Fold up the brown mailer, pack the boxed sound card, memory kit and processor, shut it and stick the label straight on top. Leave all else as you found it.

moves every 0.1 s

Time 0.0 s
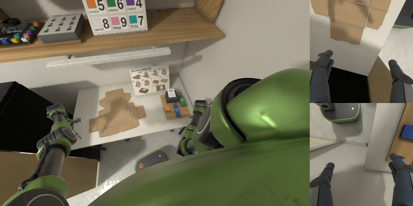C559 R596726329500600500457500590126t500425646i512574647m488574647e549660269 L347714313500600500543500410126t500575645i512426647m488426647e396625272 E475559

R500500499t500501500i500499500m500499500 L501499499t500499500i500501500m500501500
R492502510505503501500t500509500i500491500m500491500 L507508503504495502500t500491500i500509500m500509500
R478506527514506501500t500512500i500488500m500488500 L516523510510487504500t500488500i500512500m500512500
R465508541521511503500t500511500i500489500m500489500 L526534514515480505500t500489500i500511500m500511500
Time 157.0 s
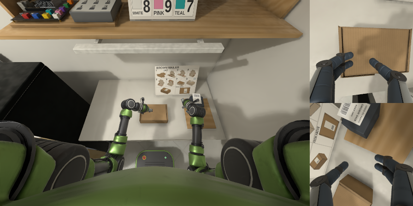C560 R570695354517593531545521413062t500460645i512539647m488539647e557660237 L482702347513596525599489492037t500527645i512473646m488473647e448660249 E500560

R541496550476529507500 L465496521
R542495550475528508500 L482498510497497499500
R542495550475528508500
R544494550475527509500
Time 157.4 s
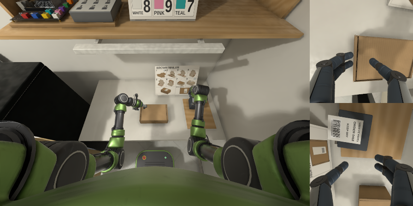C560 R583695369514599501515499401062t500460645i512539647m488539647e564656272 L474701352515597521599486497037t500527645i512473646m488473647e448659254 E500560

R543495549479521508500
R542497548485514506500
R536507541490507505500 L500499499
R530517534493503504500
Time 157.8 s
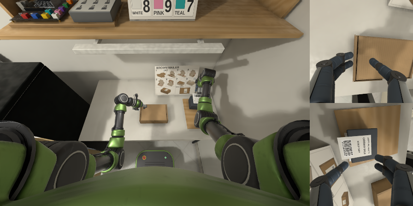C560 R599694388500596473492473404062t500460645i512539647m488539647e574638302 L473701351514597521599486498037t500527645i512473646m488473647e448659254 E500560

R520517521496501503500
hold
hold
R499500499
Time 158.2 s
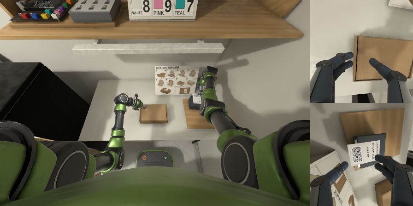C560 R605699393497595468492468406062t500460645i512539647m488539647e579629312 L473701351514597521599486498037t500527645i512473646m488473647e447659254 E500560

hold
R499500499
R500507498
R502516498
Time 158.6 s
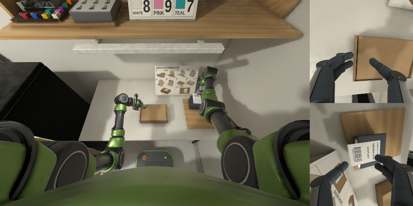C560 R605699393497595469492469405062t500460645i512539647m488539647e579629312 L473701351514597521599486498037t500527645i512473646m488473647e448660254 E500560

R503524497
R503526498
R501527497
R500525497
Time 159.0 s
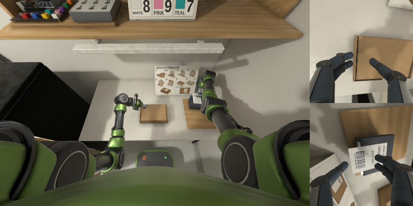C560 R606709393497595469492469405062t500460645i512539647m488539647e580625314 L473701351514597521599486498037t500527645i512473646m488473647e448659254 E500560

R499518489
R498508481
R497502480
hold
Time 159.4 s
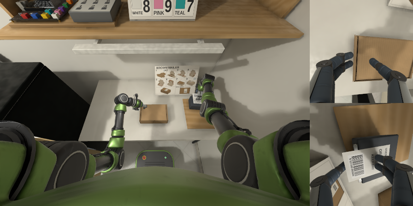C560 R606713389498595469492469405062t500460645i512539647m488539646e579631309 L473701351514597521599486498037t500527645i512473646m488473647e448659254 E500560

R499499494
hold
hold
R499499499
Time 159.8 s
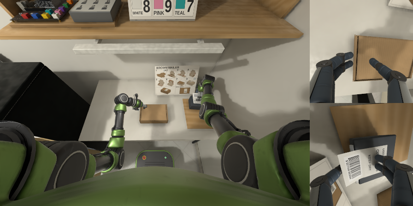C560 R606713388497595469492469405062t500460645i512540647m488539647e579632309 L473701352514597521599486498037t500527645i512473646m488473647e448659254 E500560

hold
R499498499t500505500i500495500m500495500
R499497500
R500496502t500505500i500495500m500495500
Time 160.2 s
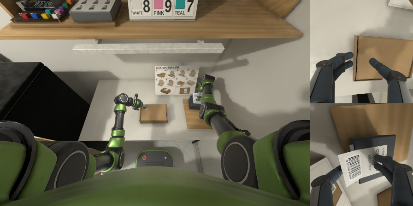C560 R605713388498595469492469405056t500463645i512537647m488537647e579632309 L473701351514597521599486498037t500527645i512473646m488473647e448659254 E500560

R500496503t500505500i500495500m500495500
R500496504t500505500i500495500m500495500
R499496503t500505500i500495500m500495500
R499495503t500505500i500495500m500495500
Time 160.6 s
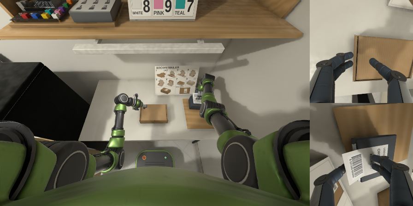C560 R606712389497595469492469405046t500469646i512531647m488531647e579630310 L473701351514597521599486498037t500527645i512473646m488473647e448659254 E500560

R500495502t500505500i500495500m500495500
R500495502t500505500i500495500m500495500
R500496502t500505500i500495500m500495500
R499496502t500505500i500495500m500495500
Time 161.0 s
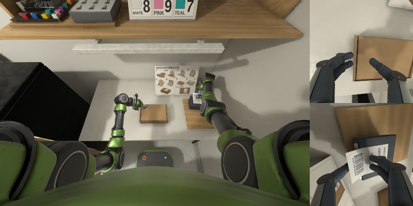C560 R606711390498595469492469405035t500474645i512526647m488526647e580629311 L473701351514597521599486498037t500527645i512473646m488473647e448659254 E500560

R499496502t500505500i500495500m500495500
R499495501t500505500i500495500m500495500
R500495501t500505500i500495500m500495500
R500496500t500505500i500495500m500495500
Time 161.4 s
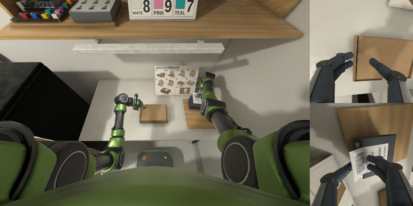C560 R606710392498595469492469405022t500481645i512520647m488520647e580628312 L473701351514597521599486498037t500527645i512473646m488473647e448659254 E500560

R500496500t500505500i500495500m500495500
R499496500t500505500i500495500m500495500
R499496500t500505500i500495500m500495500
R499496500t500505500i500495500m500495500
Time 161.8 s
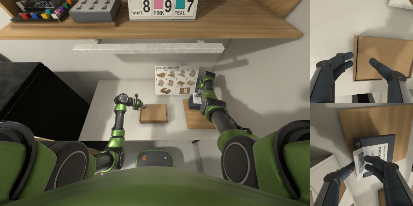C560 R606709392498595469492469405010t500487646i512514647m488514647e580627313 L473701351514597521599486498037t500527645i512473646m488473647e448659254 E500560

R499496500t500505500i500495500m500495500
Rt500505500i500495500m500495500
R500498501t500505500i500495500m500495500
R500499501i500494500m500495500
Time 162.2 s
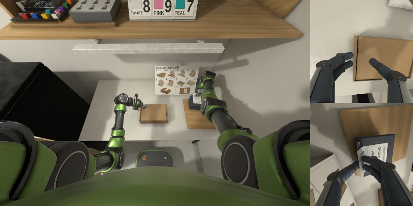C560 R606708393498595469492469405000t500492646i512509647m488509647e580627313 L473701351514597521599486498037t500527645i512473646m488473647e448659254 E500560

Rt500502499i500498499m500498499
Rt500506497i500496498m500496498
Rt500509495i500494496m500494496
Rm500493497
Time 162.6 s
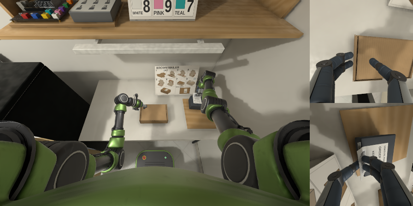C560 R606708393498595469492469405000t500493645i512509647m488509647e580626314 L473701351514597521599486498037t500527645i512473646m488473647e448659254 E500560

Ri500493497
hold
hold
R499488494m500493497
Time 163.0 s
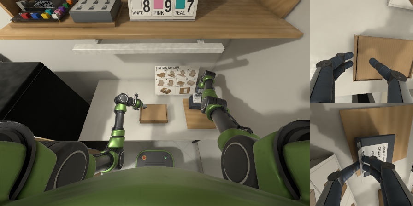C560 R606709393498595469492469405000t500494645i512509646m488508647e580626314 L473701351514597521599486498037t500527645i512473646m488473647e448659254 E500560

R498477488t500506497
R498470482
R498469479
R497469478
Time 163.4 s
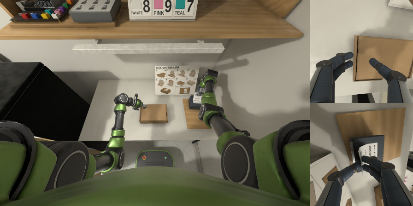C560 R606700388498595470492470405000t500494644i512508646m488508646e578634306 L473701351514597521599486498037t500527645i512473646m488473647e448659254 E500560

R497470478
R497470479
R498470480
R498469482
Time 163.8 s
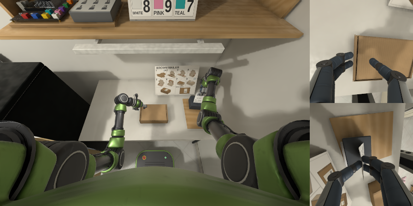C560 R605689382498595470492470405000t500494644i512508646m488508646e577640300 L473701351514597521599486498037t500527645i512473646m488473647e448659254 E500560

R496469483500499500500
R482477481502492499500
R466488477506483499500
R456497474510472497500
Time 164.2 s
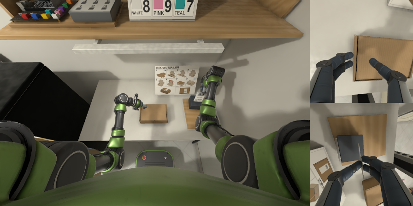C560 R599681375501596473500473404000t500494644i512508646m488508646e573645293 L473701351514597521599486498037t500527645i512473646m488473647e447659254 E500560

R454499473514463496500
R456499474516457496500
R458499474517455496500
R459500475517455496500
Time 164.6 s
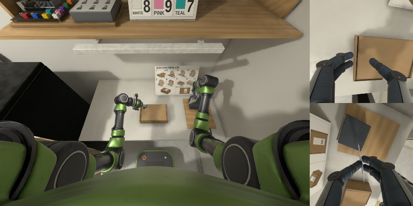C560 R584681367515599495545489411000t500494644i512508646m488508646e566655275 L473701352514597521599486498037t500527645i512473646m488473647e448660254 E500560

R459500475517456496500
R459500475517456497500
R459500475517455497500
R460500475517455496500
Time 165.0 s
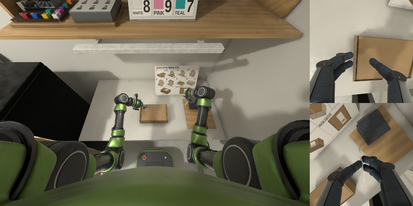C560 R570681359514596524585501447000t500495644i512508646m488508646e561659257 L473701352514597521599486498037t500527645i512473646m488473647e448659255 E500560

R460500475516455495500
R460501476515457491500
R459501476513458486500
R457501477511461479500
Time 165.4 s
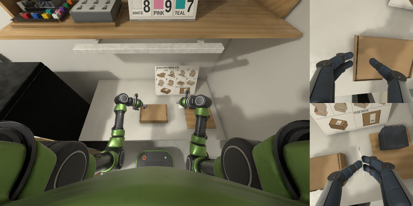C560 R555681351505588547600496497000t500495644i512508646m488508646e558660244 L473701352514597521599486498037t500527645i512473646m488473647e448659255 E500560

R455500478510463474500
R453501481510464471500
R453501484510464470500t500505498i500493497
R453501487510465469500
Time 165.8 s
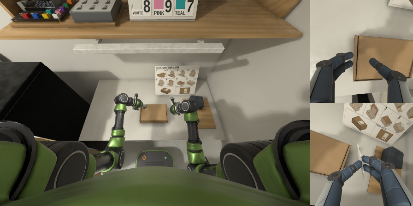C560 R539682345509578561584461538000t500494644i512508646m488508646e559660237 L473701352514597521599486498037t500527645i512473646m488473647e448659255 E500560

R453502490510465469500
R452502493511465469500
R452502495510464470500
R452502496510465470500
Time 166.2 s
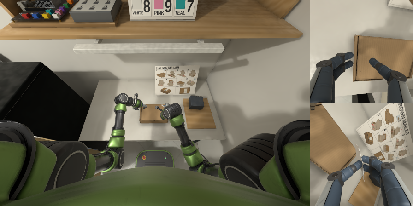C560 R522682343508566575540429558000t500494644i512508646m488508646e562660238 L473701352514597521599486498037t500527645i512473646m488473647e448659255 E500560

R452503496509467471500
R451511496507476480500
R454518497504487489500
R468516498
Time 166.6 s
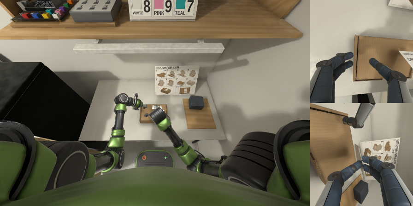C560 R505686342500558582501418558000t500494644i512508646m488508646e560660244 L473701352514597521599486498037t500527645i512473646m488473647e448659255 E500560

hold
R496502498
hold
hold
